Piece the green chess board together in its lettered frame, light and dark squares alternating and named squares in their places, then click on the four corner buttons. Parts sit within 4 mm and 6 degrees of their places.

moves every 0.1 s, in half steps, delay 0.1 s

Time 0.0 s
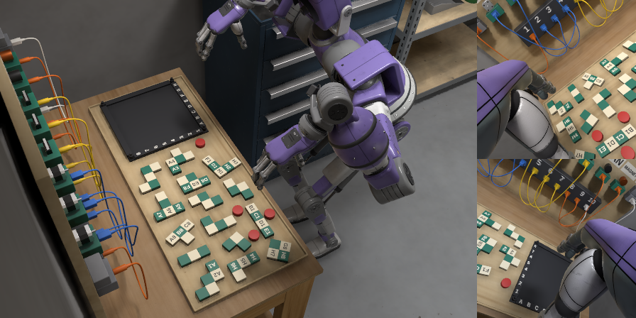C551 R497734533500600500408500461096t515488623i521606624m504606625r487607622e486717603 L531747442500600500592500539096t515512623i521394624m504394625r487393622e599757443

hold
R500496500 L500496500
R502486501e502488501 L500486500e497490501
R502472501e504474500 L502474501e499476502
R502460501e506464502 L502460501499500502500e499464502
R502454501499500502500e507460500 L500452500e490462501
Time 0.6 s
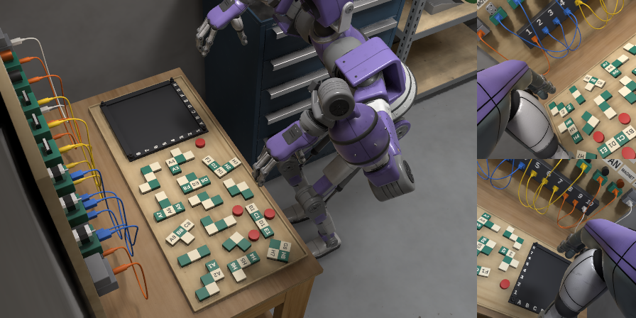C551 R497728533500600500408500461096t515488623i521606624m504606625r487607622e487712603 L531742443500600500592500539096t515512623i521394624m504394625r487393622e598752443

R500450500e509456501 L500448500e487458501
R500454500e508456503 L500454500e492460502
R500456500e508456503 L502456501e496460502
R503452499e508454503 L502452501e498456503
R502454501e508454503 L500454500e501456503
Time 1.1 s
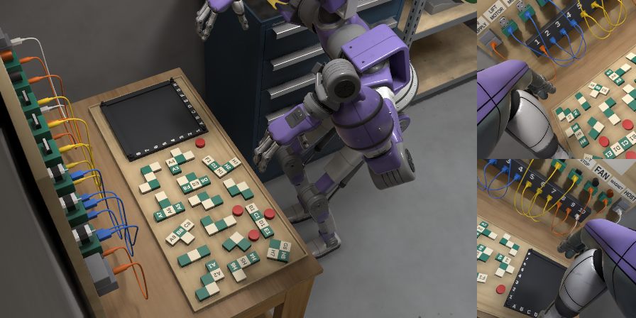C551 R497716533499600499408499461096t515488623i521606624m504606625r487607622e489700604 L531729443499600500592501539096t515512623i521394624m504394625r487393622e596741444

R502456501e508454505 L500456500e502456504
R500456500e508454505 L500456500499500502500e504456505
R500452500499500502500e510450506 L500452500e504452505
R500450500e512448508 L502450501e504450505
R502456501e512452508 L502454501e506452506
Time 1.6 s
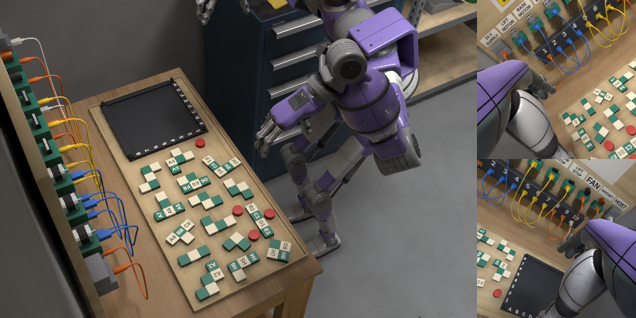C551 R497703533498600499408498461096t515488623i521606624m504606625r487607622e492687605 L531716443498600499592502539096t515512623i521394624m504394625r487393622e596729445

R500458500e512454508 L500458500e506454506
R500456500e515452510 L498456499e506452506
R498462499e513458509 L498462499e507458507
R498472499501500498500e512464510 L500472500501500498500e509462508
R496478500e512466510 L498478499e515466510
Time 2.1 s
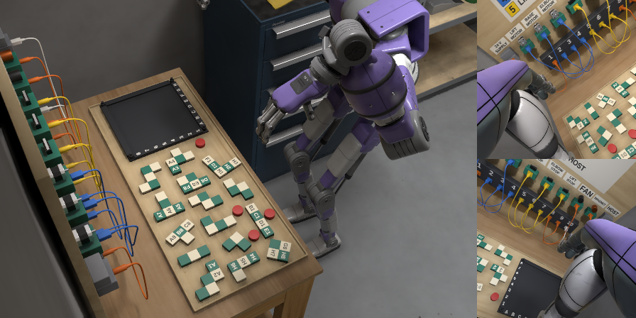C551 R497693533499600499408499461096t515488623i521606624m504606625r487607622e495676607 L531706443499600500592501539096t515512623i521394624m504394625r487393622e598717447

R494494498501500498500e506482509 L497494498501500498500e507480507
R497502498 L497502498
hold
R500496500 L500496500
R502494501500500500500 L502494501500500500500
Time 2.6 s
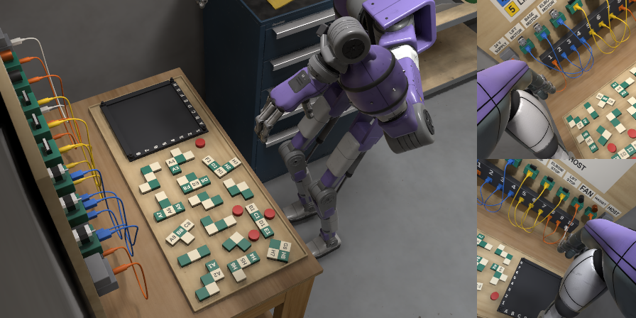C551 R496693533500600500408500461096t515488623i521606624m504606625r487607622e496674608 L531706442500600500592500539096t515512623i521394624m504394625r487393622e599715448

hold
B501501501
B504505504
B508510508
B513516513
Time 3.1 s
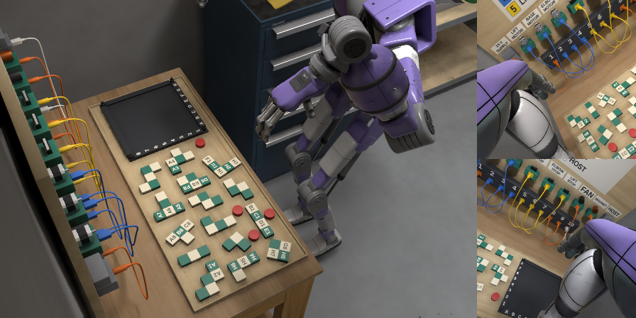C551 R496692532500600500408500460096t515488623i521606624m504606625r487607622e496674607 L531705441500600500592500540096t515512623i521394624m504394625r487393622e599715447

L499502494 B518521517
B521526521
B524530523
B527533526
B528535528
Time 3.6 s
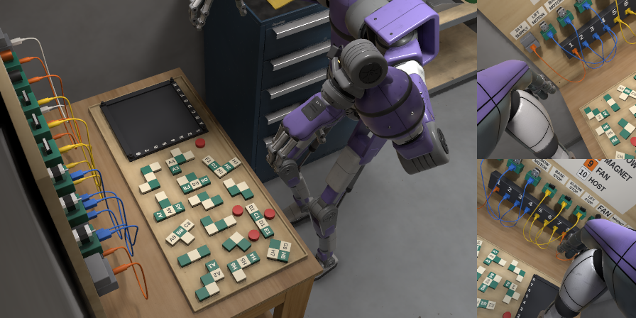C551 R495692505500600500412500453096t515488623i521606624m504606625r487607622e488674579 L537705418500600500588500547096t515512623i521394624m504394625r487393622e605715429

B529537530
B531539531
B530538530
B529537530
B528535529
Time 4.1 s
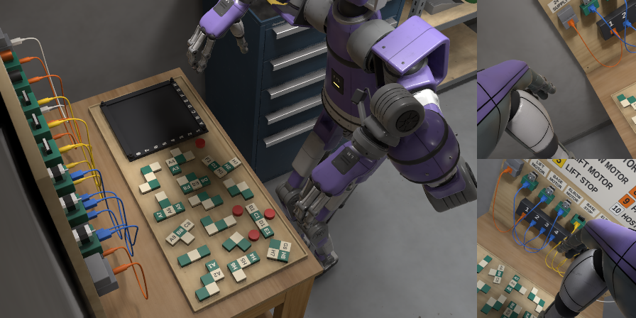C551 R497692472500600500417500444096t515488623i521606624m504606625r487607622e483674550 L548706390500600500583500556096t515512623i521394624m504394625r487393622e613715410

B527534527
B525531524
B521526521
B518522518
B514517514
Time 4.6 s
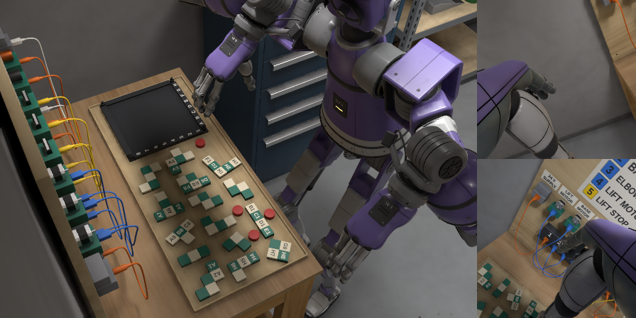C551 R502692442500600500423500436096t515488623i521606624m504606625r487607622e480674514 L560706365500600501577500564096t515512623i521394624m504394625r487393622e624715390

B510511509
B505506505
hold
hold
hold
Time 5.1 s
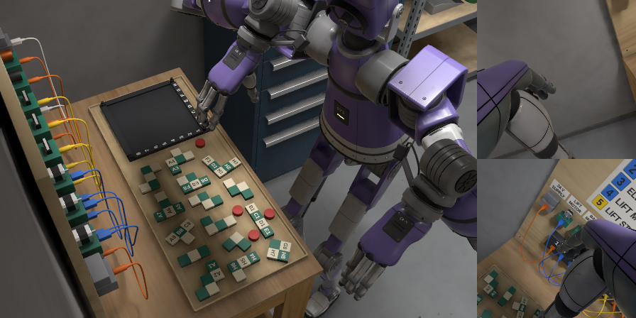C551 R503692437500600500424500435096t515488623i521606624m504606625r487607622e480674508 L563705361500600500576500565096t515512623i521394624m504394625r487393622e626715386

hold
hold
hold
hold
hold
E492506
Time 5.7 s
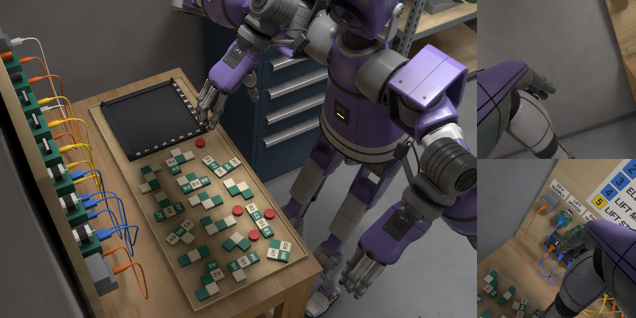C551 R503692437500600500424500435096t515488623i521606624m504606625r487607622e480674508 L563705361500600500576500565096t515512623i521394624m504394625r487393622e626715386

E468522
E435546
E402568
E381583
E377585
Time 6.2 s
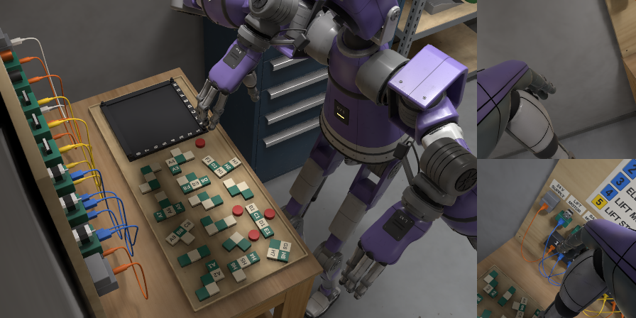C551 R503692437500600500424500435096t515488623i521606624m504606625r487607622e480674508 L563705361500600500576500565096t515512623i521394624m504394625r487393622e626715386

E394574
E426552
hold
hold
hold
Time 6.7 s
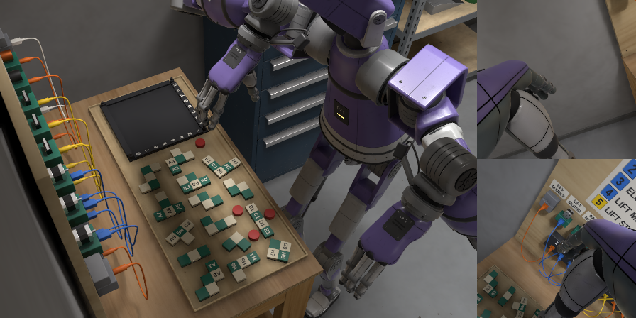C551 R503692437500600500424500435096t515488623i521606624m504606625r487607622e480674508 L563705361500600500576500565096t515512623i521394624m504394625r487393622e626715386

hold
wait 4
Ri501500500r500489501
Ri502500500m501500500r500458494
Ri502500500m502500500r502437467
Rr503449447
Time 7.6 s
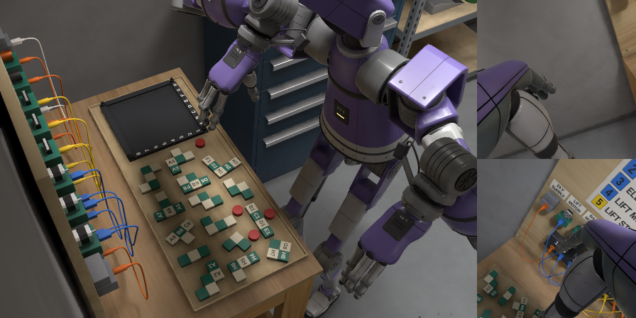C551 R503692437500600500424500435096t515488623i523605624m505606625r488563614e480674508 L563705361500600500576500565096t515512623i521394624m504394625r487393622e626715386

Rr502477457
Rr501496479
Rr500499493
Ri501498501r500500495
Rt500506501i501491501m500494500 L504500503
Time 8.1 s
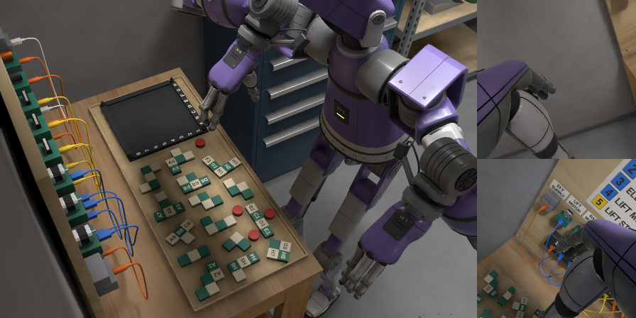C551 R503692437500600500424500435096t515488623i523605624m506606625r490539568e480674508 L563705361500600500576500565096t515512623i521394624m504394625r487393622e626715386

Rt500511501i500486501m500488500r500501498e501492506 L511500510e520494505
Rt500511501i500488500m500488500 L524500519e543484512
Rt500512500i500490500m500488500 L538500531e572472524
Rt500511500i500496500m500490500 L549500543e586470534
Rt500506500i500495500m500495500 L554500548e587470542
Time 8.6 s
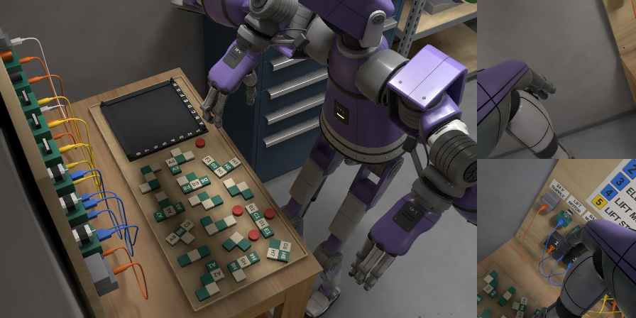C551 R503692437500600500424500435069t515504624i524588626m506589625r490540566e481673509 L570705367500600500576500565096t515512623i521394624m504394625r487393622e640711391

Ri500500499m501500500 L558500550
Rt500510500i500495500m500496500r500500499 L558498548e609436579
Rt500502500i500499500m500498500r501500500 L554498548e601428592
Rt500508500i500495501m500495500r500500499 L550498545
Rt500496500i500501500m501500500r500500501 L540500536
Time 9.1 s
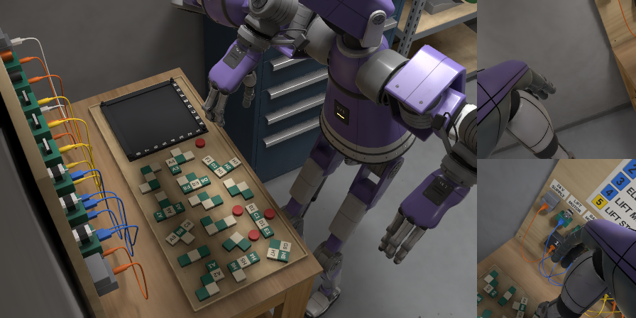C551 R503692437500600500424500435058t515512624i524584626m506585625r490540566e480673509 L585705379500600500576500565096t515512623i521394624m504394625r487393622e665696410

Rm500501500 L527500522
L515500510
hold
L500500500
hold
hold
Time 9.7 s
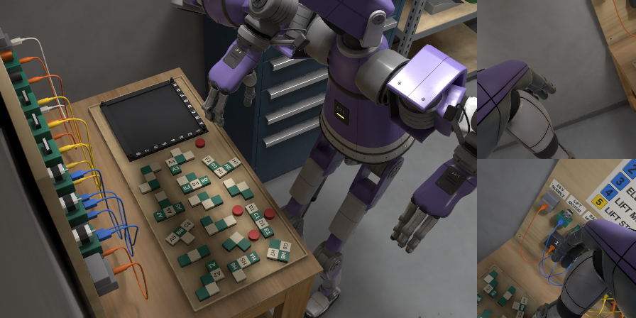C551 R503692437500600500424500435062t515508624i524585625m506586625r490540566e480673509 L589705382500600500576500565096t515512623i521394624m504394625r487393622e670694416

L500500500
R502504500500498498500
R508510501503498492500
R512516504506496489500e496502503
R518520504506494485500e497500506
R523526507507494481500e495502507
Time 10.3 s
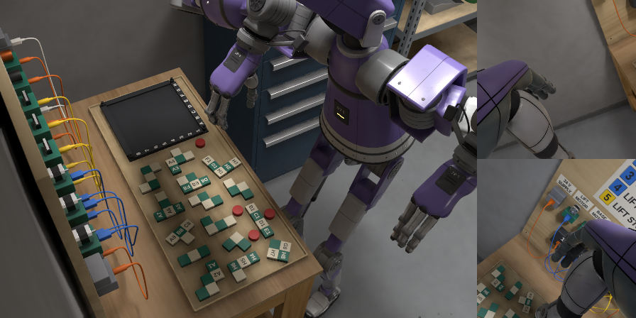C551 R506695437507600503426508433062t515508624i524585625m506586625r490540566e480673510 L589705382500600500576500565096t515512623i521394624m504394625r487393622e670694416

R529532508509494475500e493508505
R535532511512492471500e492514503
R543534514513492465500e491512507
R548532518513492459500e491512509
R554528521516494456500e489518507
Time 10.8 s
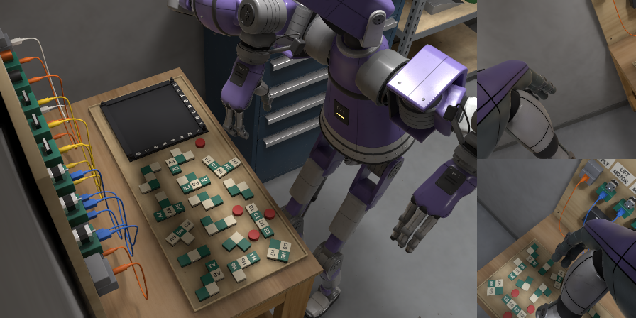C551 R517703441534593515437534430062t515508624i524585625m506586625r490540566e478676511 L589705382500600500576500565096t515512623i521394624m504394625r487393622e669694416

R561524526517496450500e486520512
R563516527517498446500e489518511
R565508527520500440500e486522512
R569494529523502434500e486524512
R567484527525506431500e486526512
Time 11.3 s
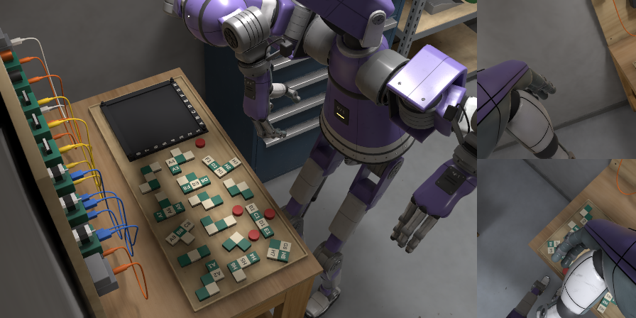C551 R536706449574560529466571439062t515508624i524585625m506586625r490540566e474682514 L589705382500600500576500565096t515512623i521394624m504394625r487393622e669694416

R562468522526510429500e488522515
R552454515528514425500e485528518
R544440506533518422500e485530518
R530428490533524420500e488528517
R512420469535530418500e490524515
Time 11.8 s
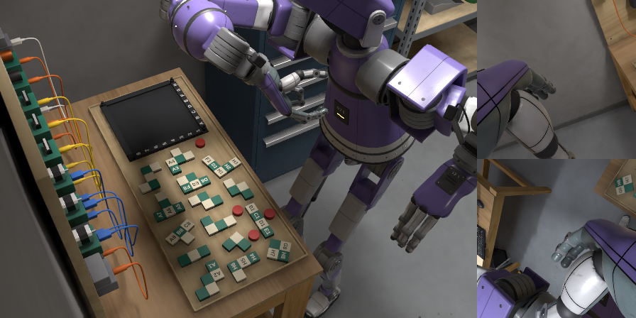C551 R550690451597492522516591462062t515508624i524585625m506586625r490540566e471688518 L589705382500600500576500565096t515512623i521394624m504394625r487393622e669694416

R493418449537538416500e490526515
R472422426542546415500e490528515
R446436408545550417500e492524511
R423462397553554422500e495520507
R404494390560556425500e492524513
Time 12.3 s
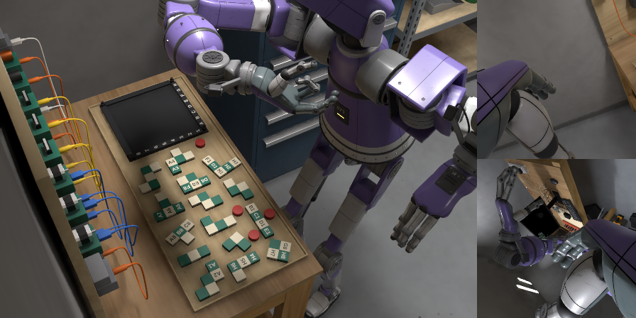C551 R542670432570432477563574475062t515508624i524585625m506586625r490540566e470693521 L589705383500600500576500565096t515512623i521394624m504394625r487393622e669694416

R391530395566556430500e492526513
R382566402573554433500e494524511
R386602418581552436500e497520510
R395634438585548439500e494522513
R412660464586540445500e494522511
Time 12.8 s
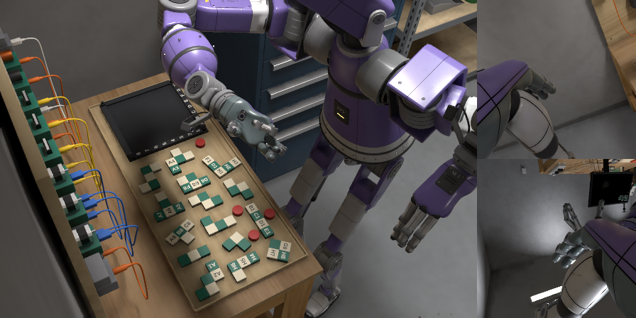C551 R508689404496453412589539475062t515508624i524585625m506586625r490540566e468699524 L589705382500600500576500565096t515512623i521394624m504394625r487393622e669694416

R429682491592536448500e496522512
R451688518593532454500e497518510
R476700547596524462500e499518504
R491688567592514478500e498518502
R505666583586502489500e500512498
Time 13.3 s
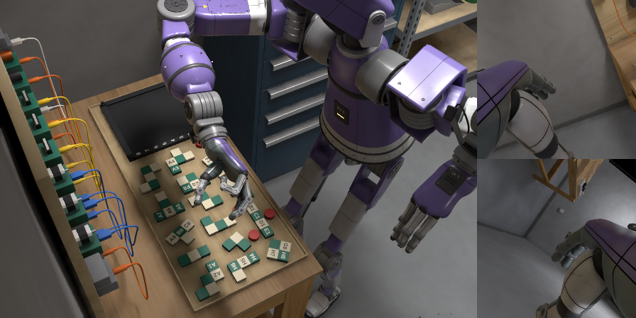C551 R496742411468538413594525477062t515508624i524585625m506586625r490540566e467705526 L589705382500600500576500565096t515512623i521394624m504394625r487393622e669694416

R512650592579492496500e501514492
R517626599572484502500e501510490
R520608606566478501500e501512490
R521582604561476498500
R519564601557476497500
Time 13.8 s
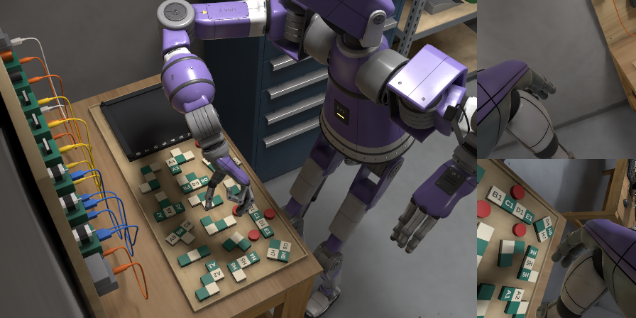C551 R501776438479584449595529509062t515508624i524585625m506586625r490540566e467708525 L589705382500600500576500565096t515512623i521394624m504394625r487393622e670694416

R519552597551476495500
R519536587545476492500
R515526581541476491500
R513516570533480492500
R512512562529482492500e501500492
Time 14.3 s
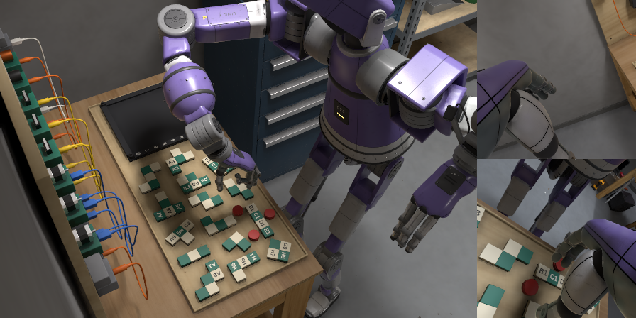C551 R506786463493598483592513538062t515508624i524585625m506586625r490540566e467711524 L589705382500600500576500565096t515512623i521394624m504394625r487393622e670694416

R510506550525484493500
R507502539521488493500
R504500529515492494500
R504500519508494497500
R503500510504496499500
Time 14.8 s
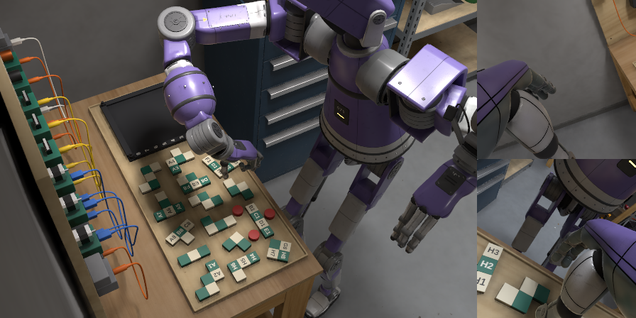C551 R508786474500600499588501548062t515508624i524585625m506586625r490540566e468712523 L589705382500600500576500565096t515512623i521394624m504394625r487393622e670694416

hold
hold
R500514500
R500530500
R500550500
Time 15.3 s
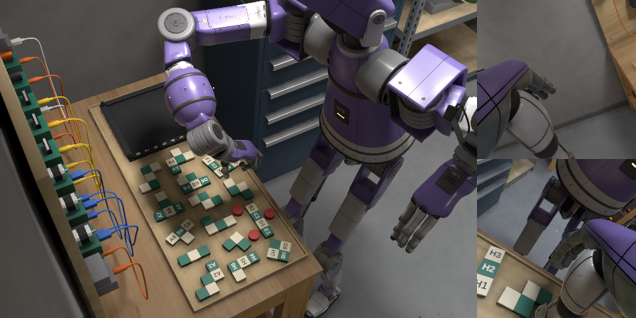C551 R509789474500600500587500549062t515508624i524585625m506586625r490540566e468714523 L589705382500600500576500565096t515512623i521394624m504394625r487393622e670694416

R498564498e504532484
R500556498e504526484
R498538500
R500520500
hold
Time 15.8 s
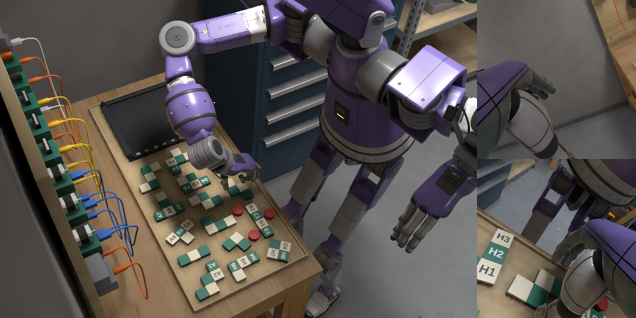C551 R508801474500600500587500549062t515508624i524585625m506586625r490540566e469720520 L589705382500600500576500565096t515512623i521394624m504394625r487393622e669694416

R500500500
hold
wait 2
R498510500502500498500
R498520500
R500526500
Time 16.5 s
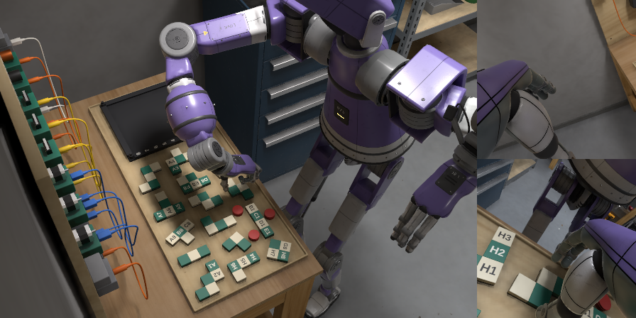C551 R508803474501600501587499549062t515508624i524585625m506586625r490540566e469721519 L589705382500600500576500565096t515512623i521394624m504394625r487393622e669694416

R500526500
R500522500
R500516500
R500512500
R500512500
